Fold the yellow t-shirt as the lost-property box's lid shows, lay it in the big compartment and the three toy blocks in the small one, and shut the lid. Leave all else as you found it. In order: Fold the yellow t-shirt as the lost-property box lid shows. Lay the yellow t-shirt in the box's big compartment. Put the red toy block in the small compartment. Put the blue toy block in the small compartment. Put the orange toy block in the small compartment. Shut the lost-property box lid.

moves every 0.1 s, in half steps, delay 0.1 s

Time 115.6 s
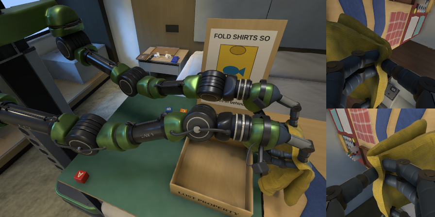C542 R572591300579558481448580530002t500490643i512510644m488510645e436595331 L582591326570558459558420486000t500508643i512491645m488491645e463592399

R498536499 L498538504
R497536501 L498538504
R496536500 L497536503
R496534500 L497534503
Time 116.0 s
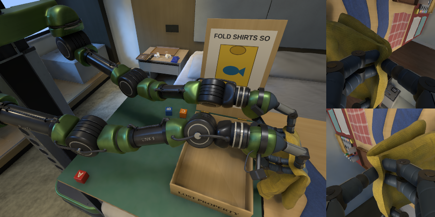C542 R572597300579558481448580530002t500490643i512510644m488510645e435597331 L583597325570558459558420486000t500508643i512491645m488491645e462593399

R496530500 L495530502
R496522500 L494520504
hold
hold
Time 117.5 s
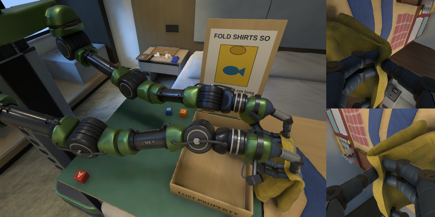C542 R572602300579558481448580530002t500490643i512510644m488510645e435599332 L582602326570558459558420486000t500508643i512491645m488491645e462596400

hold
hold
hold
hold
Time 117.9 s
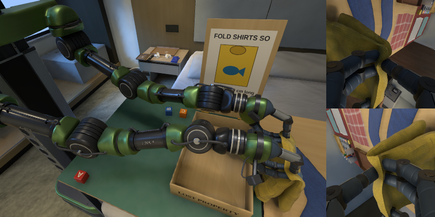C542 R572602300579558481448580530002t500490643i512510644m488510645e435599332 L582602326570558459558420486000t500508643i512491645m488491645e462596400

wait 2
R493498501 L493500506
R490502502 L491502505
R488506503502500501500 L489506506499500502500
R485506504 L488506508501500503500
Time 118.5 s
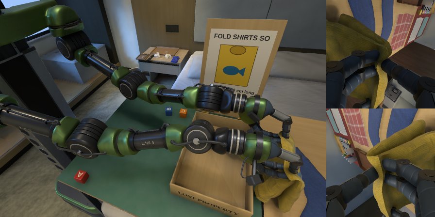C542 R572602300579558481448580530002t500490643i512510644m488510645e434600332 L582603326570558459558420486000t500508643i512491645m488491645e462597400

R485508504501500503500 L485506509
R482508505 L483508510
R482508505501500503500 L481508509501500503500
R480508506 L481508509
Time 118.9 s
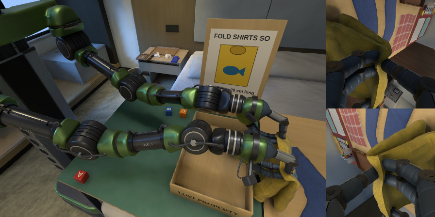C542 R570604300578560482447579531002t500490643i512510644m488510645e433602332 L580604327569559459559421486000t500508643i512491645m488491645e461600400

R479508508501500503500 L480508511501500503500
R476510509 L478508510
R476508509501500503500 L475508511501500503500
R474506510503500503500 L473506512503500503500
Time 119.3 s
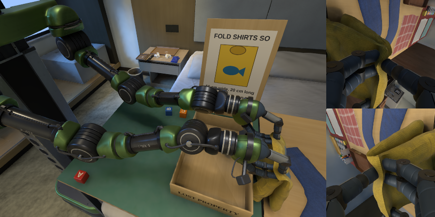C542 R567606302578561482446578531002t500490643i512510644m488510645e432607332 L577606328568561460561422485000t500508643i512491645m488491645e459604401

R469506510502500505500 L470506513502500505500
R467504511502500505500 L468504514502500505500
R463506514501500507500 L464504517501500507500
R460504515502500505500 L461504518502500505500
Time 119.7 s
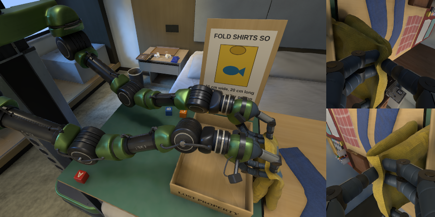C542 R563607303576563483444576532002t500490643i512510644m488510645e429611333 L573607329567563460563424484000t500508643i512491645m488491645e457609402

R460506515504500506500 L460506517502500505500
R460506515504500506500 L460508517504500506500
R460508515503500508500 L460508515503500508500
R460508515503500508500 L462508516505500509500
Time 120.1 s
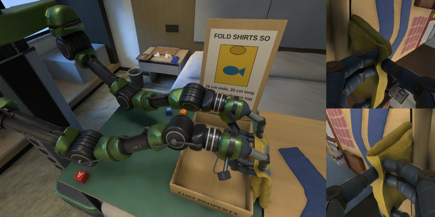C542 R557608306574566484441574533002t500490643i512510644m488510645e426617334 L567609332565566461565426483000t500508643i512491645m488491645e454615404

R462510516502500510500 L462510516502500510500
R463512514504500511500 L464512517504500511500
R463514514504500511500 L464514517502500510500
R463514514505500509500 L465516515505500509500
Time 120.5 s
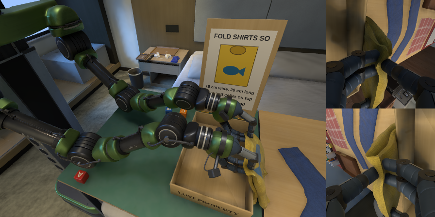C542 R551611308570570485438570534002t500490643i512510645m488510645e424621335 L561611334561570462569430482000t500508642i512491645m488491645e451619405

R465516515503500508500 L465516515505500509500
R466516513502500510500 L465514515505500509500
R468516514504500511500 L467516516504500511500
R468516514504500511500 L468516514504500511500
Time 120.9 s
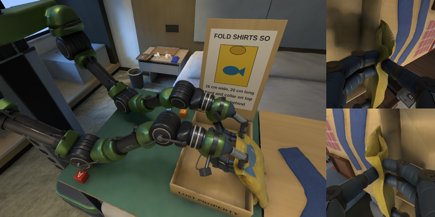C542 R546613310567573486434566536002t500490643i512510645m488510645e421624336 L556613336558573464572434480000t500508642i512491645m488491645e449623406

R468518512504500511500 L470516513504500511500
R468516512504500511500 L470518513504500511500
R471516511504500511500 L471516511504500511500
R471516511505500509500 L473516512504500511500i500514494
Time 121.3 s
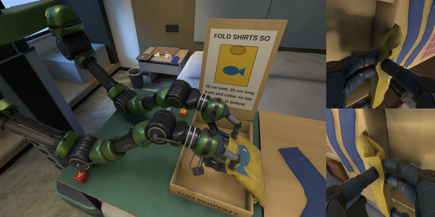C542 R541616312562577488431562537002t500490643i512510645m488510645e420627337 L551617338553577466576438479000t500508642i512491645m488491645e447625406

R474516510505500509500 L474516510503500508500
R476516509503500508500 L475516511503500508500
R477514507503500508500 L476514509503500508500m500514494
R479514508503500508500 L479512508503500508500
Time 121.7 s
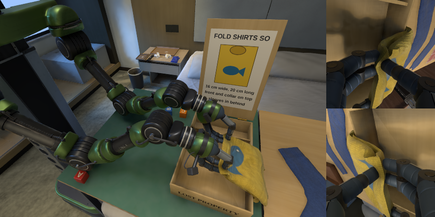C542 R537619314559580490428557538002t500491643i512510645m488510645e418629337 L547619340550580467579442478000t500508642i512491645m488491645e446627407

L484508506
hold
hold
Rt500517492
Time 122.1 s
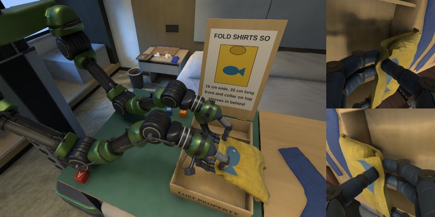C542 R535621314556582491426555539002t500491643i512510645m488510645e417630338 L545621341547582468580445477000t500508642i512491645m488491645e445628407

R497498501
hold
Ri500487494
hold
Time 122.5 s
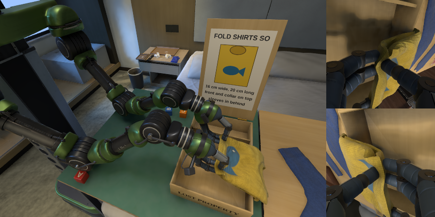C542 R535621314556582491426555539002t500491643i512510645m488510645e417630338 L545621341547582468580445477000t500508642i512491645m488491645e445628407

R500500500 L500500500
L501500498
hold
L500498500
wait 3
R494500504501500503500 L495500502501500503500
R489502504502500505500 L489502504502500505500
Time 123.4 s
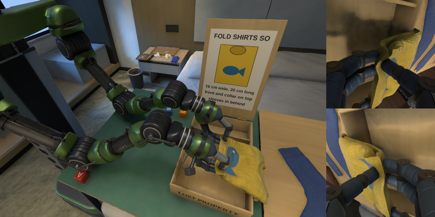C542 R535621314556582491426555539002t500491643i512510645m488510645e417629338 L546621340547582468580445477000t500508642i512491645m488491645e445628407

R486504507503500508500 L486504507503500508500
R483506508503500508500 L483506508503500508500
R481506509503500508500 L481506509505500509500
R478508510504500511500 L480508511504500511500
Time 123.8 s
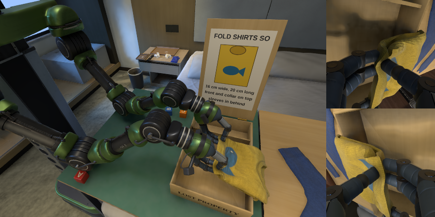C542 R534622315553584492424552540002t500491643i512510645m488510645e417629338 L544622341544584469582448477000t500508642i512491645m488491645e445628407

R478508510504500511500m500485493 L478508510504500511500
R478508510505500513500 L477510512505500513500
R478508510505500513500 L475508511505500513500
R476508509505500513500 L475508511505500513500
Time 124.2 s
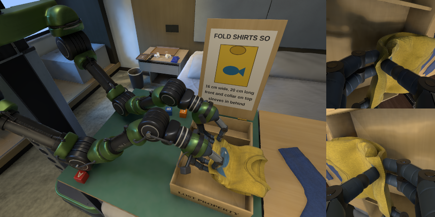C542 R530624317549587494422547541002t500491643i512510645m488510645e417630338 L541624342540587471585453475000t500508642i512491645m488491645e445628407

R476508509505500513500 L475508511505500513500
R475508511507500514500 L478508510505500513500
R478508510507500514500 L478508510507500514500
R478506510505500513500 L480506511505500513500
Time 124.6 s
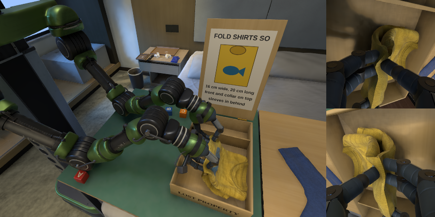C542 R527626318542591496418540542002t500491643i512510645m488510645e417629338 L537626344533591474588460474000t500508642i512491645m488490645e445628407

R481506509505500513500 L481506509505500513500
R481506509503500512500 L481506509504500511500
R483504508504500511500 L483504508504500511500
R484504506504500511500 L484504506505500509500
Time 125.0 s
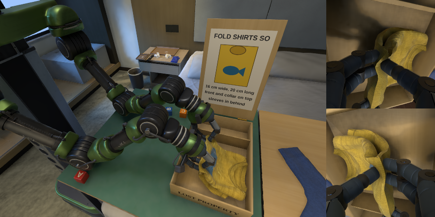C542 R524627320536593499416532543002t500491643i512510645m488510645e418629338 L534627345526593476591467473000t500508642i512491645m488490645e445628407

hold
R493500501 L494500504
hold
hold
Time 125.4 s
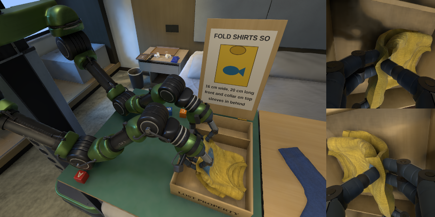C542 R522628320531595501414528544002t500491643i512510645m488510645e418628338 L532628346523595478592472473000t500508642i512491645m488490645e446627407

hold
L497498501
Rm500485493
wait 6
L499498502499500502500
R497500501501500503500 L497500501500500504500
R495504502504500506500 L495502502503500508500
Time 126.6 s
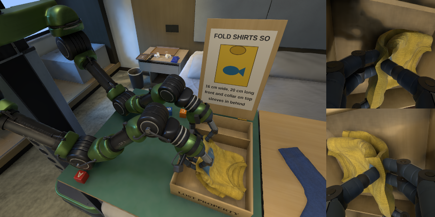C542 R522628320531595501414528544002t500491643i512510645m488510646e418628338 L532628346522595478592472473000t500508642i512491645m488490645e446627407

R487512505505500513500 L489512506505500513500
R482518507507500518500 L481520509507500518500
R476522509510500522500 L475522511510500522500
R475520511509500524500 L474520510511500525500
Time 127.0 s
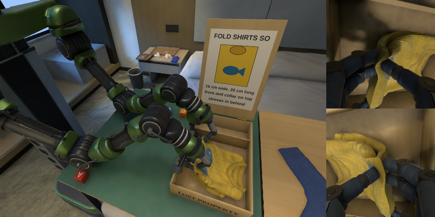C542 R520630321524597503413521544002t500491643i512511645m488511646e419627338 L530630347515597481594480472000t500508642i512491645m488490645e447626406

R475516511511500525500i500486494 L476516509511500525500
R476512509509500524500 L478512510509500524500
R479508508508500521500 L481508509508500521500
R482504507507500518500 L483504508507500518500
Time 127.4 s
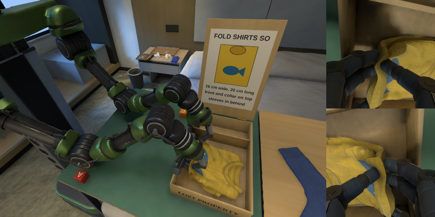C542 R516633323512599509411507545002t500492642i512511646m488511646e421625337 L527633348503599486596494471000t500507642i512490645m488490645e448623406

R487502505505500513500t500516492 L489500506
Rm500484493
L495498502501500503500
hold
